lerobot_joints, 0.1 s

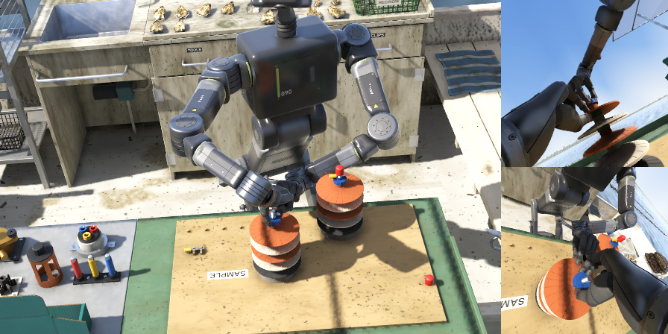R joints 94 39 -94 60 129 -102 -105, 491 -258 211, 0 0 -100, -64 77 0, 29, tips 15 24 124, 24 67 125, 6 68 125, -10 40 64, -21 39 57. L joints 63 -3 -114 85 -60 -79 120, 439 -223 172, 81 -54 -21, -17 12 -98, 0, tips 15 -40 124, 16 -53 125, 7 -45 63, -10 -43 56, -22 -42 51. Torso joints 365. Base. Camera 1807 -693 1538, -74 22 -64, 34 94 -8
{"right_j1.pos": 94.4, "right_j2.pos": 39.1, "right_j3.pos": -94.1, "right_j4.pos": 59.9, "right_j5.pos": 129.0, "right_j6.pos": -101.6, "right_j7.pos": -105.0, "right_grip.pos": 30, "right_thumb_x.pos": 15.1, "right_thumb_y.pos": 23.5, "right_thumb_z.pos": 124.0, "right_index_x.pos": 23.9, "right_index_y.pos": 67.4, "right_index_z.pos": 125.5, "right_middle_x.pos": 6.0, "right_middle_y.pos": 68.1, "right_middle_z.pos": 125.0, "right_ring_x.pos": -9.9, "right_ring_y.pos": 40.2, "right_ring_z.pos": 63.5, "right_little_x.pos": -21.1, "right_little_y.pos": 39.3, "right_little_z.pos": 57.3, "left_j1.pos": 63.5, "left_j2.pos": -3.4, "left_j3.pos": -113.9, "left_j4.pos": 85.3, "left_j5.pos": -59.8, "left_j6.pos": -79.4, "left_j7.pos": 120.4, "left_grip.pos": 0, "left_thumb_x.pos": 15.2, "left_thumb_y.pos": -40.1, "left_thumb_z.pos": 123.5, "left_index_x.pos": 16.4, "left_index_y.pos": -53.1, "left_index_z.pos": 125.1, "left_middle_x.pos": 6.6, "left_middle_y.pos": -44.8, "left_middle_z.pos": 62.9, "left_ring_x.pos": -10.5, "left_ring_y.pos": -42.6, "left_ring_z.pos": 55.8, "left_little_x.pos": -21.9, "left_little_y.pos": -41.6, "left_little_z.pos": 51.1, "t1.pos": 364.8, "forward.pos": 0.0, "left.pos": 0.0, "turn_left.pos": 0.0}

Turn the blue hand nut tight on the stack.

{"right_j1.pos": 94.2, "right_j2.pos": 41.6, "right_j3.pos": -93.5, "right_j4.pos": 62.8, "right_j5.pos": 129.4, "right_j6.pos": -97.7, "right_j7.pos": -99.2, "right_grip.pos": 14, "right_thumb_x.pos": 19.1, "right_thumb_y.pos": 58.5, "right_thumb_z.pos": 111.0, "right_index_x.pos": 21.0, "right_index_y.pos": 47.4, "right_index_z.pos": 118.5, "right_middle_x.pos": 5.0, "right_middle_y.pos": 49.1, "right_middle_z.pos": 117.0, "right_ring_x.pos": -9.9, "right_ring_y.pos": 40.2, "right_ring_z.pos": 60.6, "right_little_x.pos": -20.1, "right_little_y.pos": 39.3, "right_little_z.pos": 55.3, "left_j1.pos": 63.5, "left_j2.pos": -3.4, "left_j3.pos": -113.9, "left_j4.pos": 85.5, "left_j5.pos": -59.3, "left_j6.pos": -79.2, "left_j7.pos": 120.1, "left_grip.pos": 0, "left_thumb_x.pos": 18.3, "left_thumb_y.pos": -70.1, "left_thumb_z.pos": 107.6, "left_index_x.pos": 24.4, "left_index_y.pos": -19.2, "left_index_z.pos": 104.1, "left_middle_x.pos": 6.6, "left_middle_y.pos": -44.8, "left_middle_z.pos": 62.8, "left_ring_x.pos": -10.7, "left_ring_y.pos": -42.8, "left_ring_z.pos": 55.5, "left_little_x.pos": -21.5, "left_little_y.pos": -41.5, "left_little_z.pos": 51.1, "t1.pos": 364.8, "forward.pos": 0.1, "left.pos": -0.1, "turn_left.pos": 0.0}
